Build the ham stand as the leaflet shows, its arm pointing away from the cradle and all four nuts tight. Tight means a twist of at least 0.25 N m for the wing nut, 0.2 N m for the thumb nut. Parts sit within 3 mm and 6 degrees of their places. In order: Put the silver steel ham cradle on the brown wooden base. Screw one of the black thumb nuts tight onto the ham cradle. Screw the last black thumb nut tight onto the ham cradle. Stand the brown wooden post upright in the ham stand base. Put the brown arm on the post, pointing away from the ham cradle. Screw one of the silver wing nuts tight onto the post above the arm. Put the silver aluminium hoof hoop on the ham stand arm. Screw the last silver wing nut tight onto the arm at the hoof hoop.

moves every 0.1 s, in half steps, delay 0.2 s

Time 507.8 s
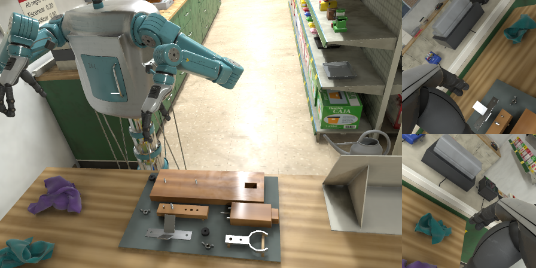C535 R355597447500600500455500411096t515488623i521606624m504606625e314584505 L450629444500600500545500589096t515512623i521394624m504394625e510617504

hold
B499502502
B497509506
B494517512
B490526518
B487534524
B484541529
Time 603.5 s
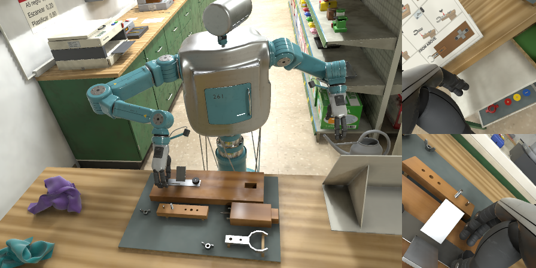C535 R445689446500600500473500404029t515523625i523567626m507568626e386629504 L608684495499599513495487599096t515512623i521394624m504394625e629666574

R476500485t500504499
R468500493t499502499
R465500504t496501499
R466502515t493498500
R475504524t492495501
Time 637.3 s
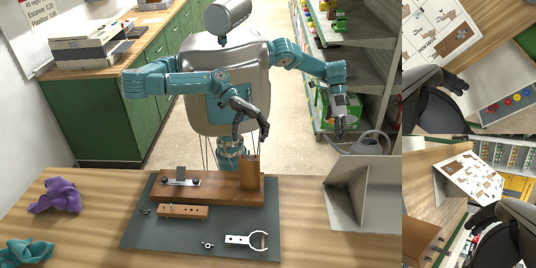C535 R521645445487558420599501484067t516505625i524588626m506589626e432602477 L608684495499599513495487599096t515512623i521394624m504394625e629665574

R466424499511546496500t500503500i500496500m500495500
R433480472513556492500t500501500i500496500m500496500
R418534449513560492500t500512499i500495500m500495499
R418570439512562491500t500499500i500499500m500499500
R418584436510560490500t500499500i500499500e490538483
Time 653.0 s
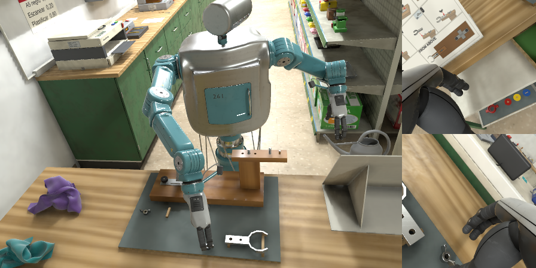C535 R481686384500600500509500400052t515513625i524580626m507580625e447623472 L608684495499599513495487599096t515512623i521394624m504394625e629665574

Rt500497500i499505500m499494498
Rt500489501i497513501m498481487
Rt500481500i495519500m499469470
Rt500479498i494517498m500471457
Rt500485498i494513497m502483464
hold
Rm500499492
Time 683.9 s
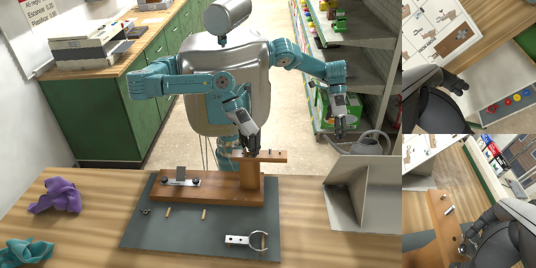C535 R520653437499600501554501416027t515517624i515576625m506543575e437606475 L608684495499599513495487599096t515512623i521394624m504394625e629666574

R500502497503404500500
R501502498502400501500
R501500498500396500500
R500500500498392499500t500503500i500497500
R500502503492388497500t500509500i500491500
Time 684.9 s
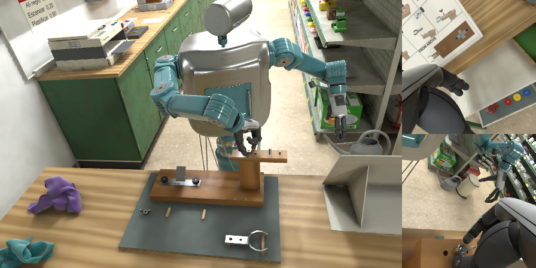C535 R520653437505600494577500564012t515528624i515566625m506543575e456620473 L609684495499599513495487599096t515512623i521394624m504394625e629666574

Rt500504499i501494498m500500499
R500500500502516504500t500502500i500498500m500500501
R500500497510552507500t500503500i500497500m500500501
R500502497512586507500t500506499i500495499m500500498e422502497
R500500497508604503500t500501500i500501500m499500500
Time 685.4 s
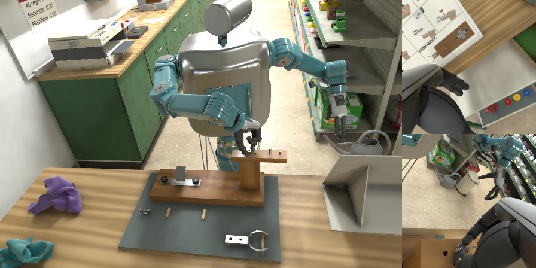C535 R520653436502600495582501557007t515530624i516562625m507543574e456620473 L608684495499599513495487599096t515512623i521394624m504394625e629666574

R500500500503606500500t500503499i500497499
R500500500500604497500t501506498i501493498m500500497
R500498500500600497500t501508498i501490498e450458513
R500498500500600497500t502508498
R500498500500600497500i501492498m500500497
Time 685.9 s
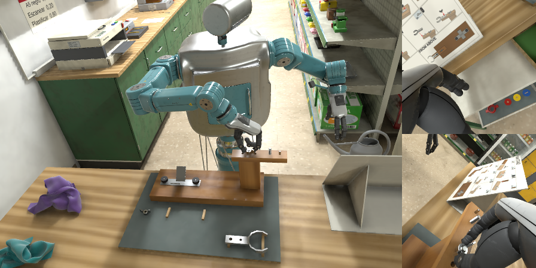C535 R520653436498600500595502469004t514532623i516560625m506543572e435617473 L608684495499599513495487599096t515512623i521394624m504394625e629666574

R500500500500602497500t502506499i501494498m500500497
R500500500500606500500t502504500i501496499m500500497
R502500501500610500500t501503500i500497499m500500497e572462501
R502500501500610500500t501502500i500498500
R500500500500610500500t501501500i500499500m500500501e596480505
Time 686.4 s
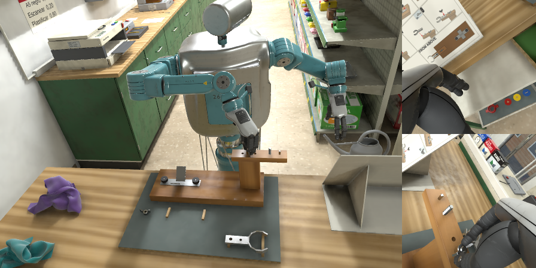C535 R519653436500600501532501405004t514532624i516560625m506544567e438606475 L608684495499599513495487599096t515512623i521394624m504394625e629666574

R500500500500610500500m500500503
R502500501499610502500t502501500m500500504
R502500501502610501500t502502500m500500503e608514519
R500500503502606501500m500500502
R500502503502600501500m500500502e603522532
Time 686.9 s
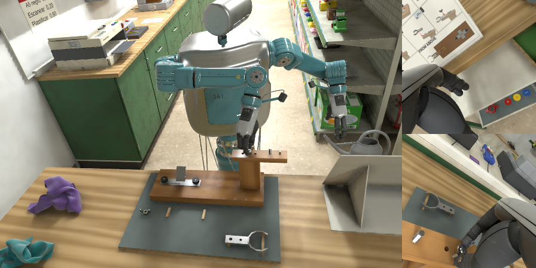C535 R519653436501600500438501421006t513531624i516560626m506544569e462602477 L608684495499599513495487599096t515512623i521394624m504394625e629666574

R502502504500568500500t501501500i500499500m500500501
R503500502500522500500t500499500i500501500m500500499e529496514
R500500500500470500500i500501500
R499502502500428500500t500497500i500502500e428480473
R497502500500404500500t500497500i500503500
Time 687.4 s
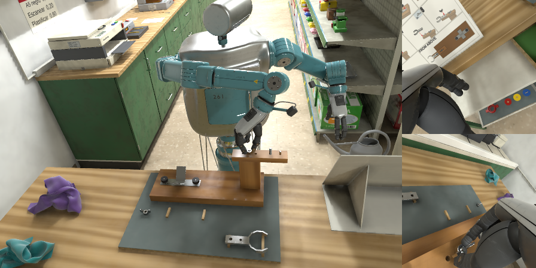C535 R520653436501600500406501465006t513531625i516561626m507544570e482605482 L608684495499599513495487599096t515512623i521394624m504394625e629666574

R501500498500390500500t500495500i500504500
R502498501500382500500t501491500i499510500m500500502
R500498503503380500500t501489500i499513500
R500500500503380500500t501492500i499510500m500500502e390512493
R500502500501380498500t501496500m500500502
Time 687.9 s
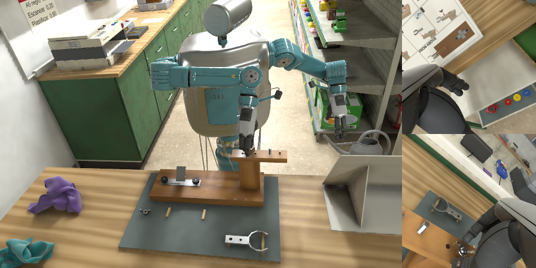C535 R520653436500600500473500404017t514523625i516569626m507543571e457601476 L608684495499599513495487599096t515512623i521394624m504394625e629666574

R500500500501382498500m500500502
R498500499501390498500
R500502497501396498500m500500501
R500502497501400498500
R501500498501404498500
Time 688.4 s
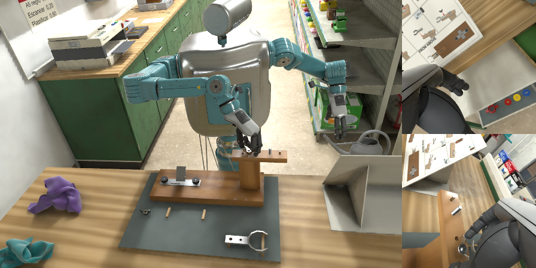C535 R519653437499600501570501429027t515517625i515576626m507543573e434608475 L608684495499599513495487599096t515512623i521394624m504394625e629666574

R501500498500402500500
R500502500500396500500
R500502500497390500500t500505500i500495500
R499500502490388497500t500510500i500489500
R499500504486400495500t500513500i500487500
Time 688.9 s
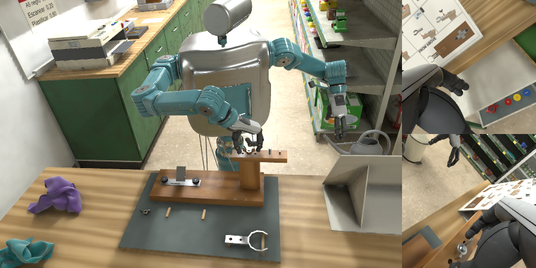C535 R519653436499600500599501513027t515517625i515576626m507543574e440620473 L608684495499599513495487599096t515512623i521394624m504394625e629666574

R499500504491440496500t501505499i501495499
Ri500497500
Rt500500499i500498500
Rt500505499i500493499
Rt500510498i501489497m500500497
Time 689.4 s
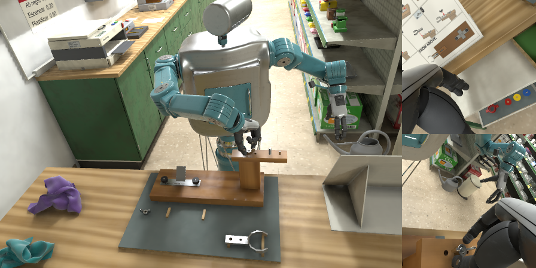C535 R520653437505600494576500564012t516527624i515565626m507543574e457620473 L608684495499599513495487599096t515512623i521394624m504394625e629666574

R501500498503518502500t500501501i500500499m500500501
R501502496510558507500t500498501i500499500m500500501e450502497
R501502496512590507500t501503499i501494499m500500499
R498500499508604503500t501509497i502488497m500500497
R497500500503606500500t501508498i501490497m500500497e410484507
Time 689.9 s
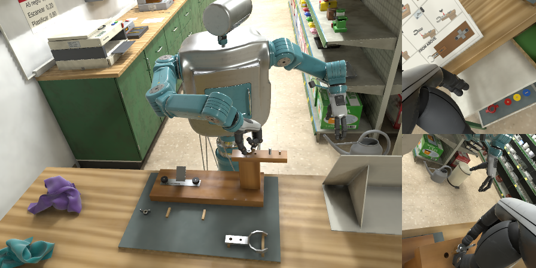C535 R520653436500600498591501541007t515530624i516561625m507543574e452620472 L608684495499599513495487599096t515512623i521394624m504394625e629666574

R499500502500604497500t501506499i501493498m500500497
R500500500500602497500t501503499i500496499m500500497
R500500500500600497500t501502500i500498500m500500497
R500500500498600499500t501501500i500499500m500500497
R500500500500602500500t501500500m500500499e529452504
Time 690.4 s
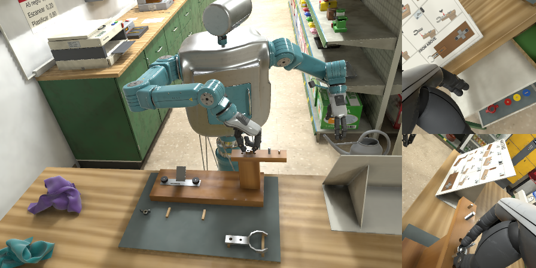C535 R520653436499600501587502451005t514531624i516559625m507544569e433615474 L608684495499599513495487599096t515512623i521394624m504394625e629666574

R500500500500606500500i500499500m500500501
R500500500498608499500t502500500m499500503
R500500500497610500500t501500500e586472502
R498500499499610502500t501501500m500500503
R500500500499610502500m500500502e603490510
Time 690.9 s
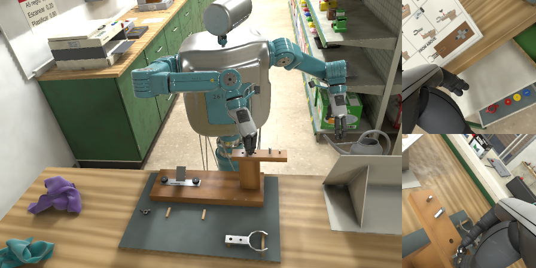C535 R520653436501600501511501401006t514530624i516559625m506544569e442604475 L608684495499599513495487599096t515512623i521394624m504394625e629666574

R502500501499610502500m500500502
R502500501502608501500
R500500503502606501500
R500500503500598503500e604518535
R502500504499564502500t502499500i500502500m500500501
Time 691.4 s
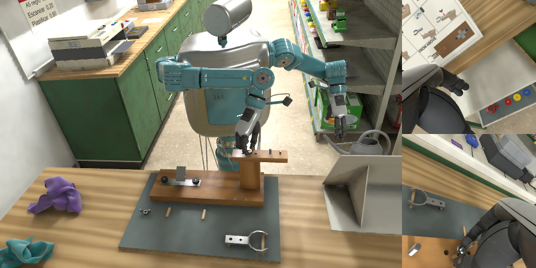C535 R519653436502600501423502436007t513530624i516559626m506544572e468604478 L608684495499599513495487599096t515512623i521394624m504394625e629666574

R503498502500518500500t502493500i500510500
R497502500500466500500t501489501i499515500m500500502e467480488
R498502499500424500500t501489501i499515500e421474476
R497500500500400500500t500493500
R500498500500388500500
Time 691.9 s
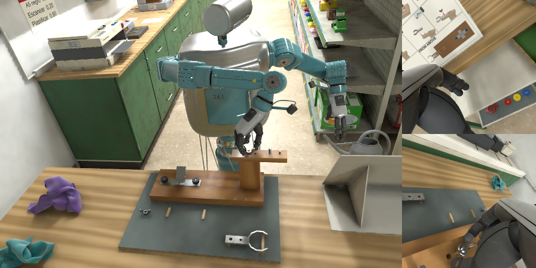C535 R519653436501600500412501452020t515522624i515570626m506544574e479605481 L608684495499599513495487599096t515512623i521394624m504394625e629666574

R500500500500382500500i500501500
R502500501503380500500
R502500501503380500500e393516492
R500500500501380498500
R500500500501384498500
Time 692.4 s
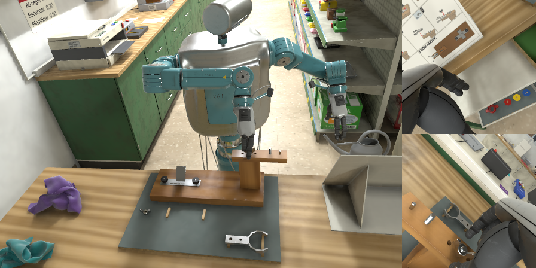C535 R520653436500600501497501400027t515517624i515577626m506544574e451602476 L608684495499599513495487599096t515512623i521394624m504394625e628665574

R498500499501392498500e440540500
R498500499501398498500
R501500498501400498500
R501502498501402498500
R501502498500400500500
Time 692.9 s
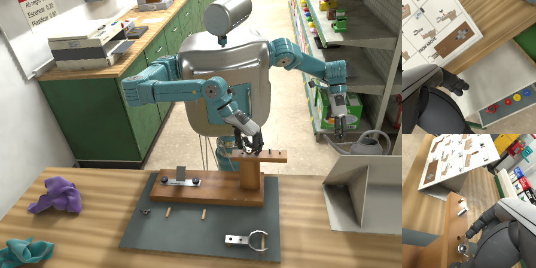C535 R519653437499600501583501444027t515517624i515577626m506544574e432610475 L608684495499599513495487599096t515512623i521394624m504394625e629666574

R501502498500396500500
R500500500497390500500t500504500i500495500
R499500502490388497500t500510500i500489500
R499500504488404493500t500512500i500487500
R499500504492446497500t500510500i500493500
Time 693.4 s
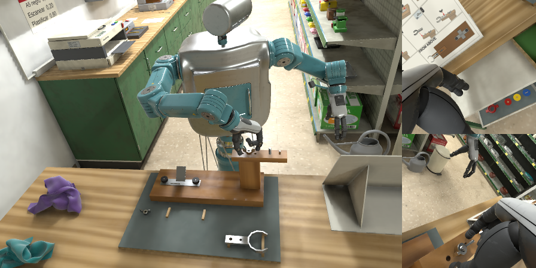C535 R519653436500600498594500535025t515519624i515574626m506544574e445620472 L608684495499599513495487599096t515512623i521394624m504394625e629666574

Rt500503500i500495499
R498500499499498502500
Rt501502499i501494499m500500499
Rt500499500i500500501m499500500
R500500500499502502500t500501500i500499500m499500500
